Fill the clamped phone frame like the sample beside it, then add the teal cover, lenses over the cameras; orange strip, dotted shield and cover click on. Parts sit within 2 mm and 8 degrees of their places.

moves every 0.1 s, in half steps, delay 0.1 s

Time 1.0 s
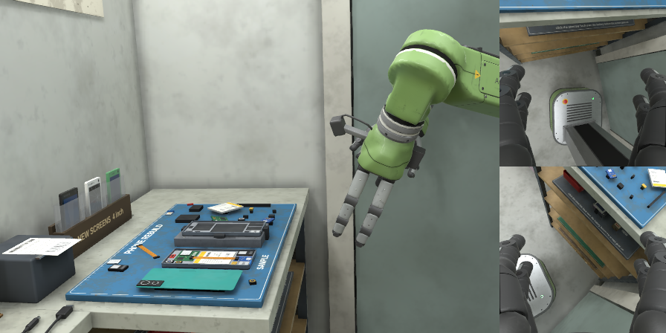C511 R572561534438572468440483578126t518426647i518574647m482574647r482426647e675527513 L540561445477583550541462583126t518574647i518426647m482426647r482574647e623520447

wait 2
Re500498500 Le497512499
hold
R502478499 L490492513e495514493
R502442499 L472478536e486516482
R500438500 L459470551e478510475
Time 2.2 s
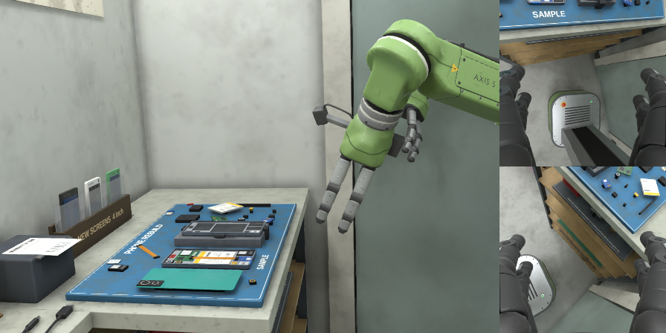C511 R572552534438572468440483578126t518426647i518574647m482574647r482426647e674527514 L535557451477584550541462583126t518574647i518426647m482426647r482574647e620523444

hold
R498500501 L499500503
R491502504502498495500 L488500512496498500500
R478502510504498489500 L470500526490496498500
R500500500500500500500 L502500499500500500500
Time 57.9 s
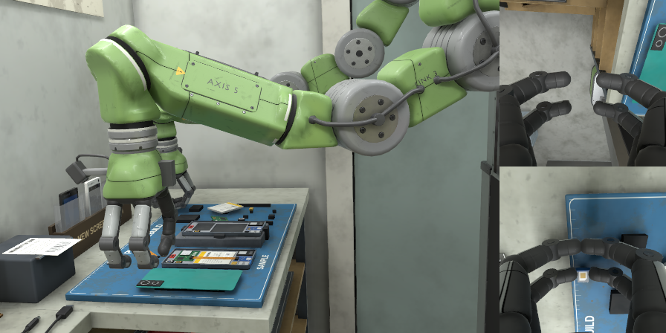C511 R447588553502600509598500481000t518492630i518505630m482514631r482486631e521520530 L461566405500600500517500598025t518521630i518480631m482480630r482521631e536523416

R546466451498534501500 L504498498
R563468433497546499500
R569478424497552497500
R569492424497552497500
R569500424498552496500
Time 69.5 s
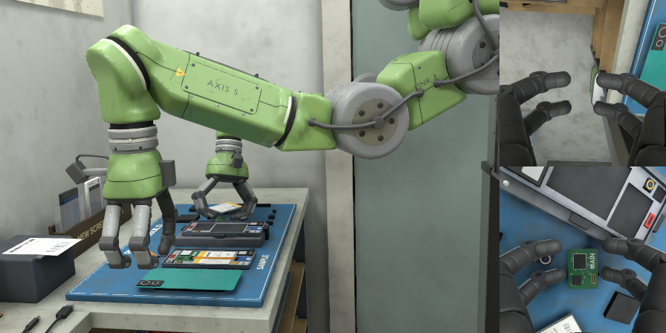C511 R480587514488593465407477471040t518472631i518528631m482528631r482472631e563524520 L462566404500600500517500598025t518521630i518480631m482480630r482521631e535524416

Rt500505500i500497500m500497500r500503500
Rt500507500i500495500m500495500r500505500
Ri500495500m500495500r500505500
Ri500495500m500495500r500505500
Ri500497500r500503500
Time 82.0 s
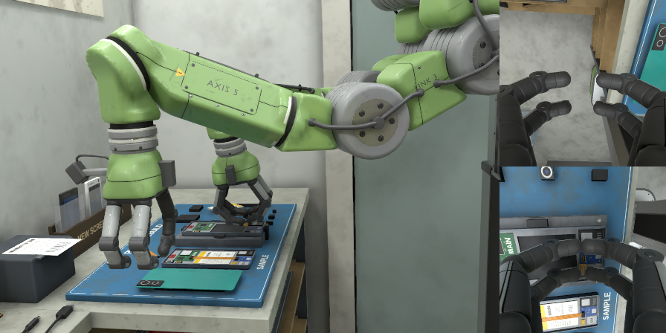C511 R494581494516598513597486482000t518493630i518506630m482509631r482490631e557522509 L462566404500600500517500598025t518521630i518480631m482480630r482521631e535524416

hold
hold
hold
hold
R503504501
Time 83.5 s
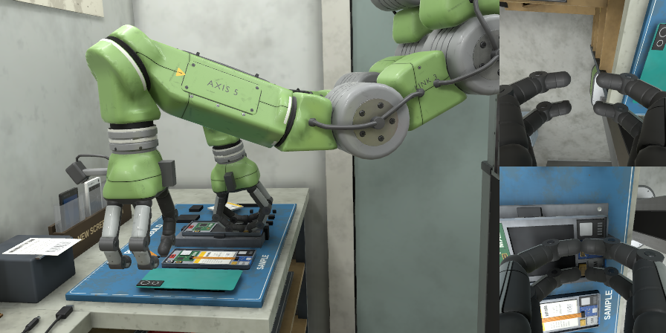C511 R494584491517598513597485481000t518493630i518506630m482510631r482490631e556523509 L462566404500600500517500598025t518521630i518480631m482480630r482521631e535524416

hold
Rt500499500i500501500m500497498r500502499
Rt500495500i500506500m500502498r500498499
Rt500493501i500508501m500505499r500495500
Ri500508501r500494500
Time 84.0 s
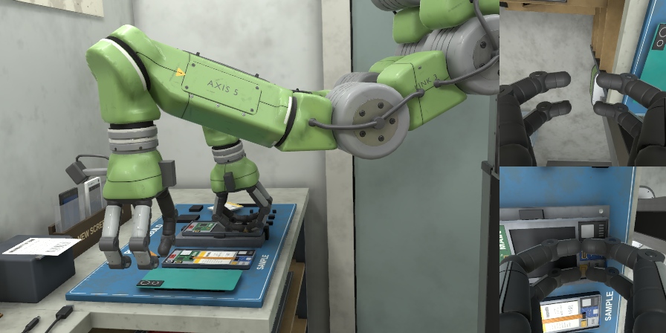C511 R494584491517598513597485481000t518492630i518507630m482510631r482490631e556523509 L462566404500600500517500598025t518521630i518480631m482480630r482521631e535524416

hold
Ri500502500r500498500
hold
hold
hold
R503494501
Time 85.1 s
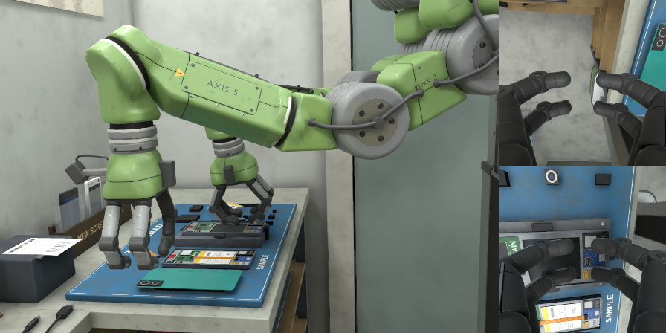C511 R493581497515598515598488482017t518483631i518516631m482517631r482484631e557522510 L462566404500600500517500598025t518521630i518480631m482480630r482521631e535524416

R494506601510494513500
R495510598510494513500
R496512576508496509500
R498514551507498506500
R500508524
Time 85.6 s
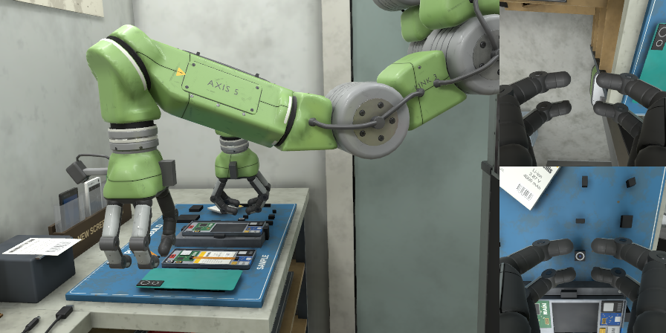C511 R491583520505597522599498485018t518483631i518517631m482517631r482484631e564528515 L462566404500600500517500598025t518521630i518480631m482480630r482521631e535524416

R501502506
hold
hold
R502504499501504502500
R502508499503508503500
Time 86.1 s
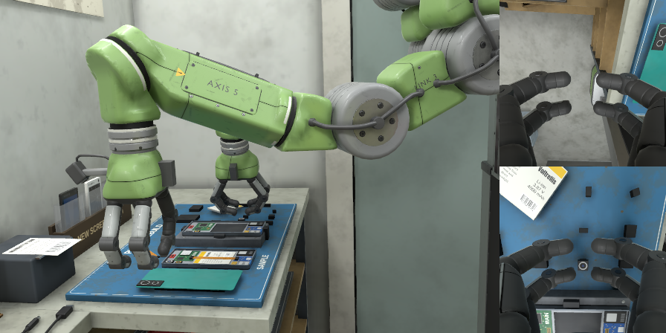C511 R491584522504597523599499485018t518483631i518517631m482517631r482484631e565529515 L462566404500600500517500598025t518521630i518480631m482480630r482521631e535524416

R503508501
R503508501500502500500
R503508501
R502506499
hold
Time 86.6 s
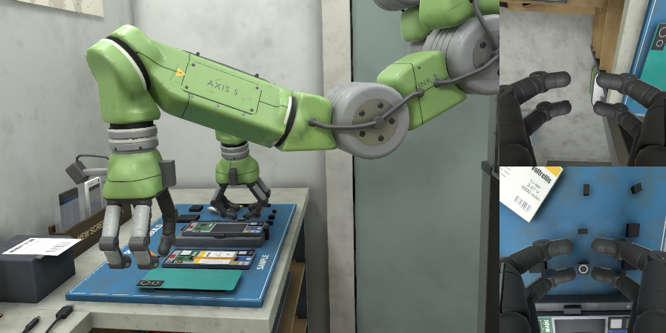C511 R491587522505597524598500481018t518483631i518517631m482517631r482484631e565530515 L462566404500600500517500598025t518521630i518480631m482480630r482521631e535524416

hold
Rt500504500i500497500m500497500r500503500
Rt500506500i500495500m500495500r500505500
R503500501i500495500m500495500r500505500
Rt500504500i500495500m500495500r500505500
Rt500503500i500495500m500495500r500505500
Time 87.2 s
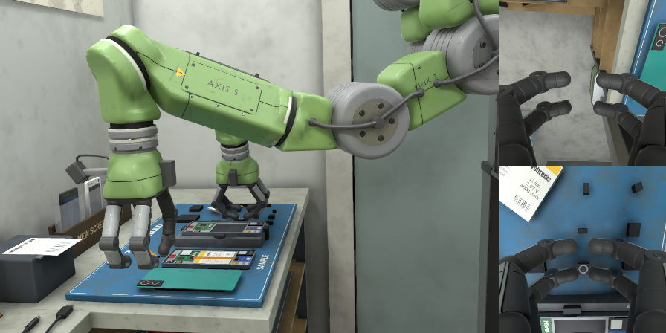C511 R491587521504597524598500481009t518488631i518513631m482513631r482488631e565530515 L462566404500600500517500598025t518521630i518480631m482480630r482521631e535524416

Rt500503500i500495500m500500499r500500499
Rt500504500i500495500m500500499r500500499
Rt500504500i500495500
Rt500499499i500499499m500499499r500501499
Rt500500498i500497497m500496498r500504498
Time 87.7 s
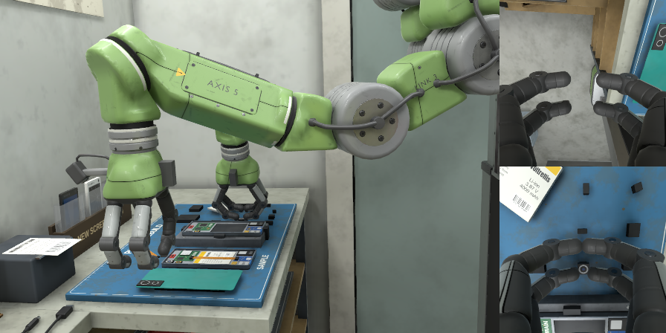C511 R491587521504597524598500481000t518493631i518507631m482513631r482488631e565530515 L462566404500600500517500598025t518521630i518480631m482480630r482521631e535524416

hold
Rt500502499i500497498m500495498r500505498
Ri500498499m500496498r500504498
R503498501
R503492501
R502486499500502500500t500501499
R494476492497512503500
R488470483495526504500
R477476468492546508500
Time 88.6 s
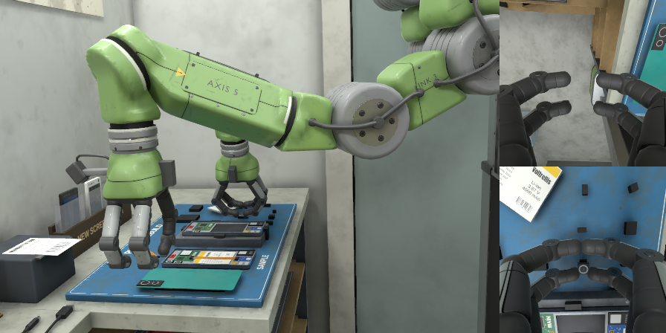C511 R490584521504597523598501478000t518493630i518506630m482513630r482488631e564529515 L462566404500600500517500598025t518521630i518480631m482480630r482521631e535524416

R468488457489562509500
R464494452486572508500
R465496454487572506500
R465498454488572503500
R464498452488574503500
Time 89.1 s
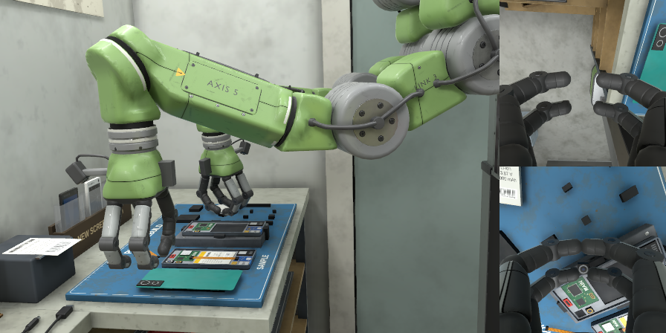C511 R482581510508599511571502430000t518492630i518506630m482513630r482488631e554522513 L461566404500600500517500598025t518521630i518480631m482480630r482521631e535524416

R466498452489574500500
R467498454488572499500
R465500454489572496500
R466498456490570493500
R474500466493554494500
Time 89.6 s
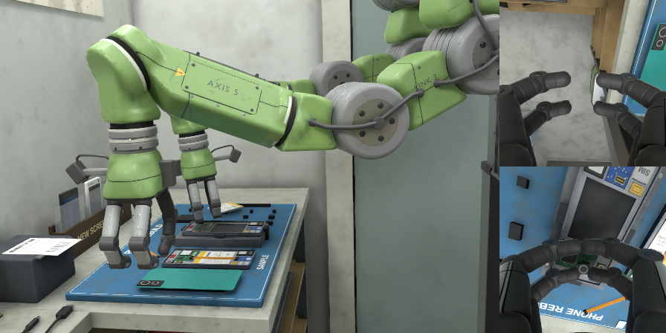C511 R472581496511599495512494401000t518492630i518506630m482513630r482488631e542516511 L462566404500600500517500598025t518521630i518480631m482480630r482521631e535524416

R486502478495534498500
R495502489497516499500
hold
hold
hold
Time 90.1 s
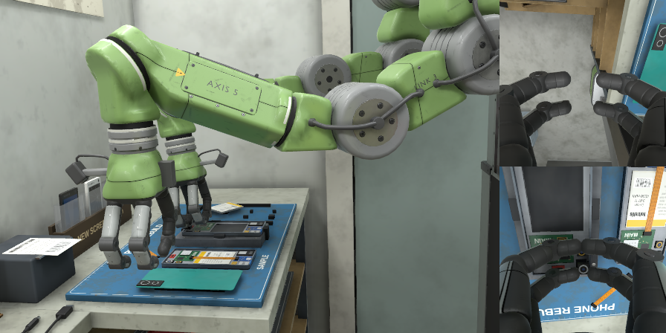C511 R468582490512599488483490402000t518492630i518506630m482513630r482488631e536513510 L462566404500600500517500598025t518521630i518480631m482480630r482521631e535524416

hold
hold
R501498502
hold
hold
hold
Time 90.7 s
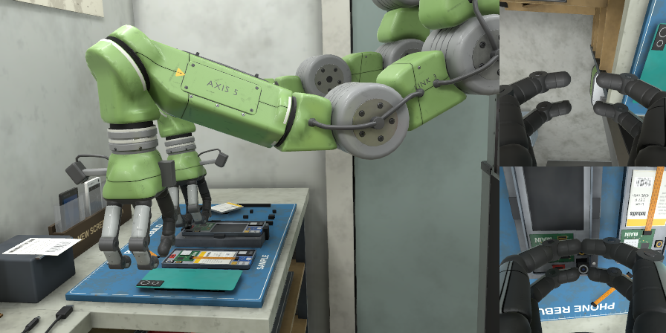C511 R468581491512599488483490402000t518492630i518506630m482513630r482488631e536513510 L462566404500600500517500598025t518521630i518480631m482480630r482521631e535524416

R503504503499502503500
R503508503499504503500
R503508503
R503506501
R503504501
R503504501
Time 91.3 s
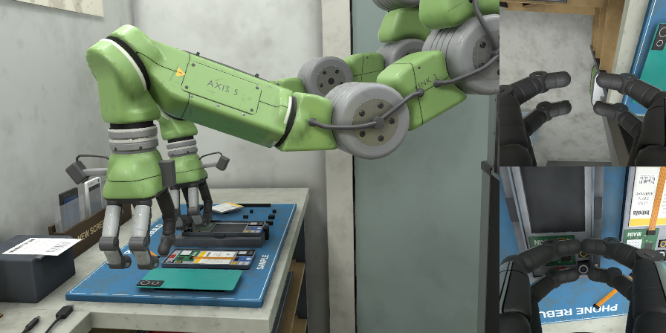C511 R468583491511599488482490402000t518492630i518506630m482513630r482488631e537514510 L462566404500600500517500598025t518521630i518480631m482480630r482521631e535524416

hold
hold
R505500502t500501500
R508500503
hold
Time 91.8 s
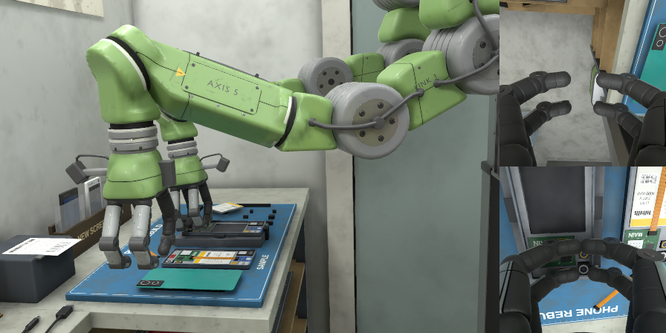C511 R468584491511599488482490402000t518492630i518506630m482513631r482488630e537514510 L462566404500600500517500598025t518521630i518480631m482480630r482521631e535524416

hold
Rt500498500i500502500m500498499r500501499
Rt500494501i500507501m500501500r500497500
Rt500491501i500511501m500504500r500494501
Rt500492500i500510501m500504500r500494501
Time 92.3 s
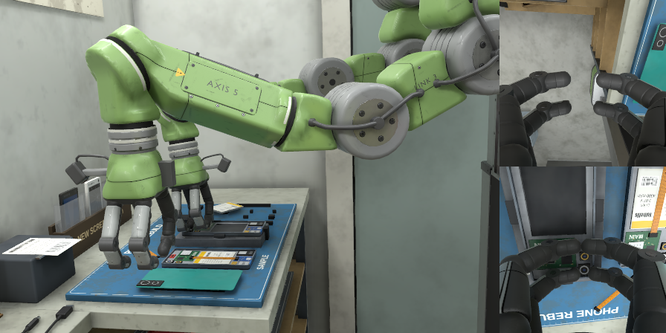C511 R469584491511599488482490402002t518490630i518508630m482514631r482489630e538514510 L462566404500600500517500598025t518521630i518480631m482480630r482521631e535524416

hold
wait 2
Rr500499500
hold
Rr500499500
hold
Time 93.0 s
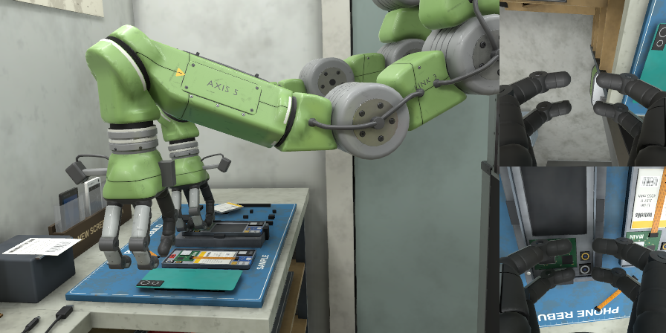C511 R469584491511599488482490402020t518482630i518518631m482517631r482483631e538514511 L462566404500600500517500598025t518521630i518480631m482480630r482521631e535524416

hold
R503480501r500499500
R503462501
R503454501
R503458501
R503474501
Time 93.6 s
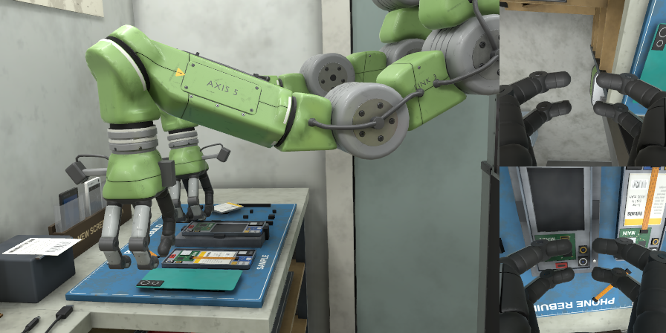C511 R469578491511599488482490402020t518482630i518518631m482517631r482482631e538512511 L462566404500600500517500598025t518521630i518480631m482480630r482521631e535524416

hold
hold
hold
R503498501t500498502i500502502m500502502r500498502
Rt500487511i500514511m500514511r500487511
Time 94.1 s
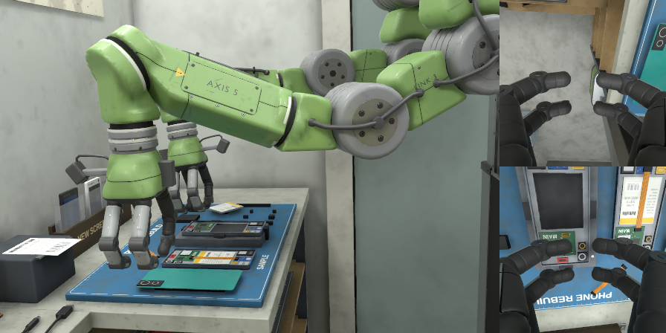C511 R469574491511599488482490402020t518482630i518518631m482518631r482482631e538510511 L461566404500600500517500598025t518521630i518480631m482480630r482521631e535524416

Rt500469517i500534517m500534517r500466517
Rt500453514i500544514m500544514r500457514
Rt500459505i500538505m500538505r500462505
Rt500474499i500526499m500526499r500474499
Rr500486498
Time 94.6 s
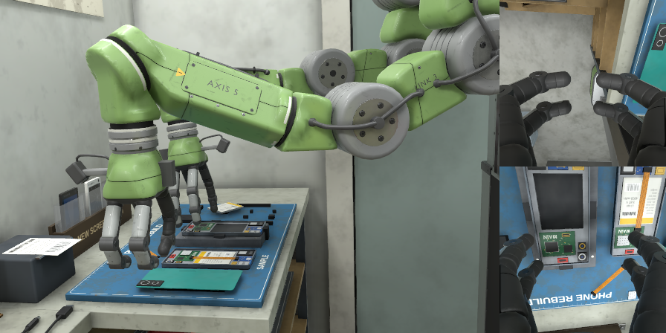C511 R469574491511599488482490402117t518432648i518564648m482564648r482436648e538510511 L462566404500600500517500598025t518521630i518480631m482480630r482521631e535524416

hold
hold
R505500511500514500500t500509500i500495500m500494500r500506500 L501498506499514498500t500497499i500502499m500502499r500498499
R507502525503530501500t500513500i500489500m500488500r500512500 L501500513499530498500t500493497i500509496m500509496r500491496
R508504542503550501500i500489500m500489500r500512500 L498502520501550497500t500497499i500503499m500503499r500497499e493496505
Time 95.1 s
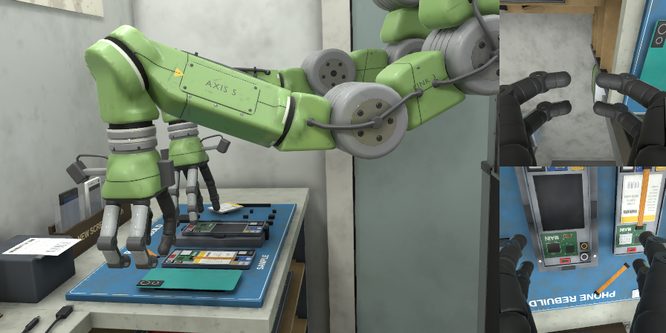C511 R469574492511599487478490403126t518428647i518572647m482572647r482427647e539510511 L461566405500600500521500598024t518520630i518480630m482480630r482520630e535524416

R512504558504568500500t500508499i500490499m500489499r500511499 L499504527500566496500t500494498i500509496m500509496r500491496e490492507
R515504563504578500500t500506500i500490500m500489500r500511500e534526522 L498504531500574496500t500503502i500496502m500497502r500503502e488488507
R515508563502578499500t500505500i500490500m500489500r500512500e533532520 L497506532502576495500t500503502
R515508563500578500500t500505500i500489500m500488500r500512500e530518519 L497504532504576494500e485494506
R512504562500578500500t500506500i500489500m500488500r500512500 L496502530505576496500e484490509
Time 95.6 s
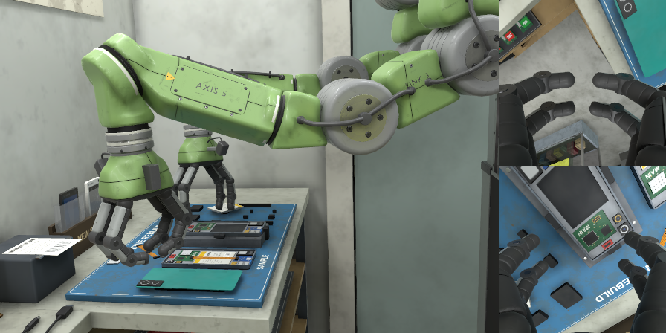C511 R471576508501599486422492438094t518444647i518553647m482552647r482449647e547514516 L460567412505600500576497565019t518518630i518483630m482483630r482517630e533523418

R514506562499578498500t500507500i500489500m500488500r500512500 L496504530505578496500e486492508
R514506562497578499500t500508500i500489500m500488500r500512500e526516515 L498504529505576496500e486494508
R515506563496578500500t500509500i500489500m500495500r500505500 L498504529507576495500e482496510
R515508563493578499500t500509500i500495500m500495500r500505500e514512507 L496504530507576495500e482492510
R512504562491578500500t500509500i500495500m500496500r500503500e518510512 L496504530507576495500e482490510
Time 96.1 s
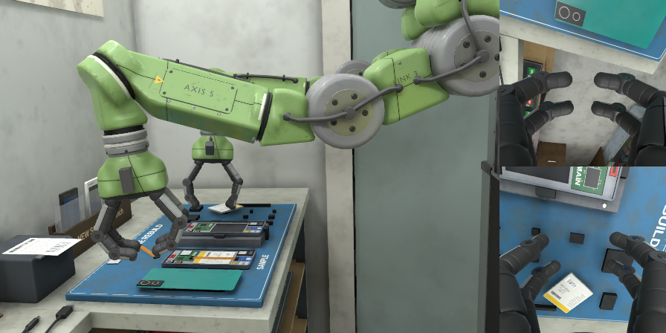C511 R474578524492599485400492506066t518456647i518537647m482537647r482463647e555516520 L459569420509600499600491499021t518519631i518481630m482482630r482518630e530521420

R514508562490578498500i500499500m500499500r500501500e518512512 L498506529508576494500e482492510
R514508562490578498500t500505499i500488498m500490498r500510498e516508511 L496504530510576493500e482496510
R512504558490572498500t500502500i500498500m500499500r500501500 L495504528510576493500e482494510
R509502546491556500500t500504499i500495499m500495499r500505499 L495504528510576493500e483496512
R508502529494538501500t500502501i500504501m500503501r500497501e504502505 L498504529511576495500e483492512
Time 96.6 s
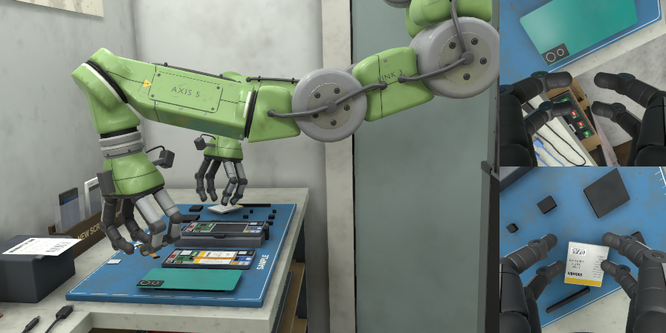C511 R477580541483597484427498569050t518464646i518530646m482531646r482469646e560518524 L457570428515599499574488434021t518519631i518481630m482482630r482518630e525519422

R506502513497518499500t500502500i500503500e503504501 L498504529511574495500e485494511
Re498502501 L497502528511570495500e483494512
L498502516507544497500e488498507
L501500506504516498500e495498502
hold
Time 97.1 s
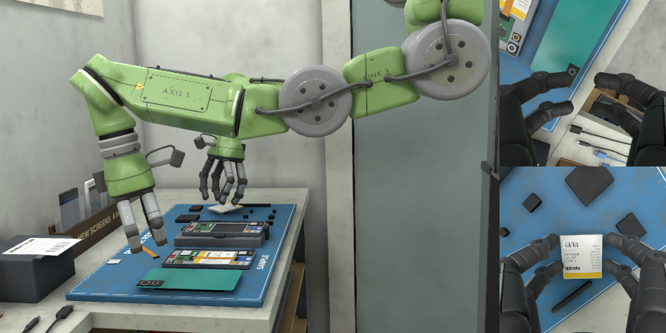C511 R477580543482597484436500577051t518467647i518533647m482533647r482467647e561518524 L456571434518598498530493405021t518519631i518481630m482482630r482518630e521518425

hold
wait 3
R501500497
hold
R502498499
hold
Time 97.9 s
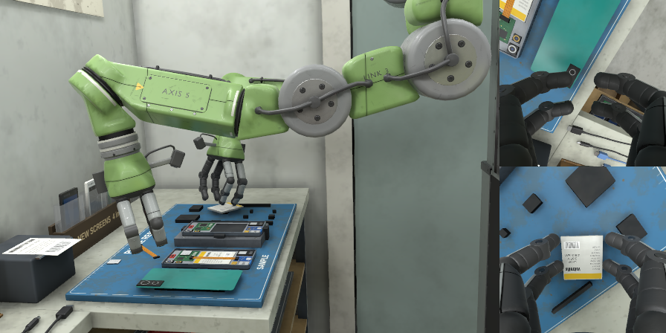C511 R477580543482597484436500577051t518467647i518534647m482533647r482467647e561518524 L456572434518598498529493404021t518519631i518481630m482482630r482518630e521518425

hold
R504502498
R503506497501500502500
R503508497
R502508499
R502508499
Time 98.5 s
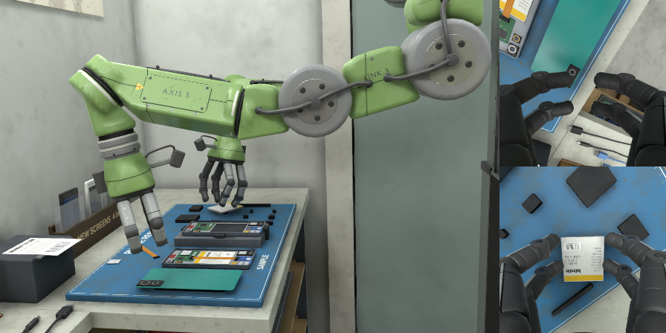C511 R477581543481597485436499577051t518467647i518534646m482533647r482467647e561519524 L456572434518598498529493404021t518519631i518481630m482482630r482518630e521517425

R502506499
R502504499
hold
hold
Rt500503500i500497500m500497500r500503500
Rt500505500i500495500m500495500r500505500
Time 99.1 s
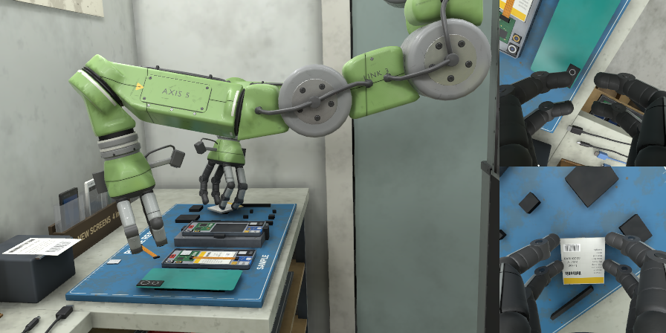C511 R477583543481597485436499577051t518467647i518534646m482533647r482467647e561519524 L456572434518598498529493404021t518519631i518481630m482482630r482518630e521517425

Rt500505500m500495500r500505500
Rt500505500i500495500m500495500r500505500
Rt500501500i500498500m500498500r500502500
Rt500504499i500494498m500492498r500507498
Rt500505498i500491498m500489497r500510497
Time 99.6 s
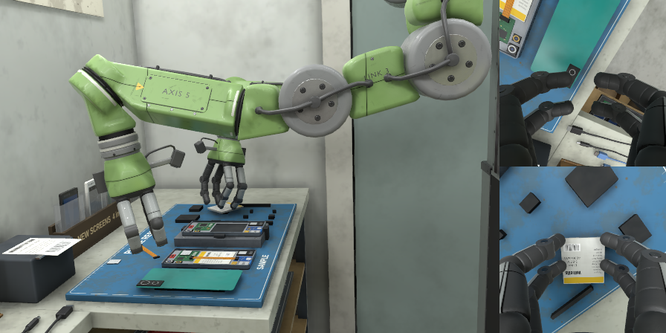C511 R477583543481597485436499577039t518473647i518528647m482529647r482471647e561519524 L456572434518598498529493404021t518519631i518481630m482482630r482518630e521517425

Ri500492498m500488497r500511497
Rt500503499
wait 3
R503494501
R504486498500498500500
R502474490502488499500
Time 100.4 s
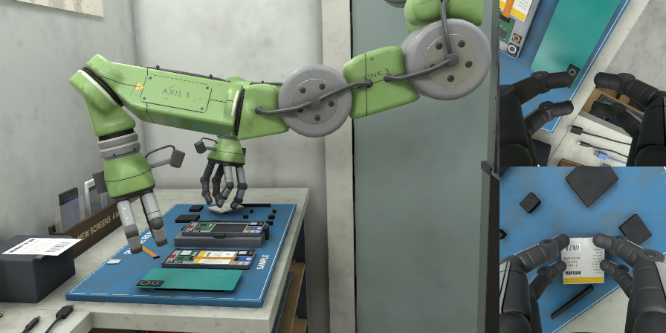C511 R477583543481597485436500577025t518478645i518519644m482529647r482471646e561519524 L456572434518598498529493404021t518519631i518481630m482482630r482518630e521518425

R506468478504472498500
R508472459508450499500e495502493
R512480447512432497500e493506490
R512488442511424495500e489502490
R511494441507422497500e484500489
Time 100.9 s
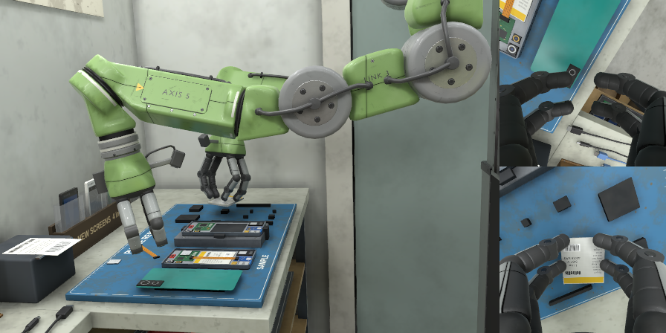C511 R479577535488598485414497551025t518478645i518519644m482529647r482471646e561519522 L456572434518598498529493405021t518519631i518481630m482482630r482518630e521518425

R511500441505422496500e484502489 Le498498501
R511498441504422494500 L502498499
R513498440502420495500
R516500441498420495500
R514500442495422493500
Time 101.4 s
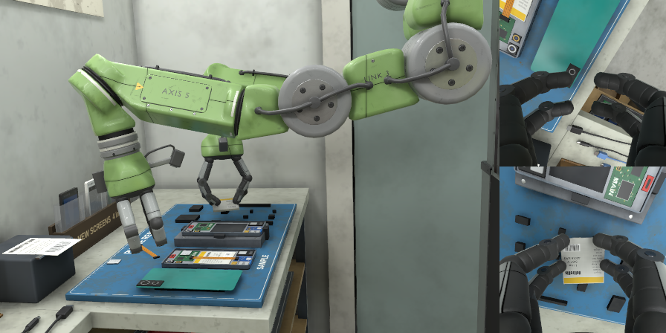C511 R482576519502599487402500480025t518478645i518519644m482529647r482471646e558518519 L456571434518598498529493404021t518519631i518481630m482482630r482518630e521518425

R511498441495424493500
R511498441493424494500
R512498442489424494500
R514500442486424493500
R513498444486426493500
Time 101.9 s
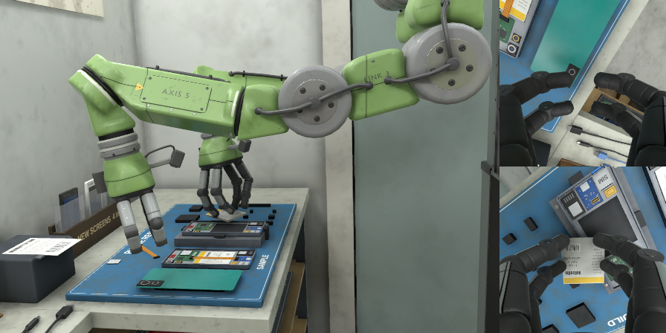C511 R485576503517598489440501420025t518478645i518519644m482529647r482471646e552518515 L456572434518598498529493404021t518519631i518481630m482482630r482518630e521518425

R509500457489442494500
R508498473492464497500
R505500487495484498500
hold
R503498501498500501500
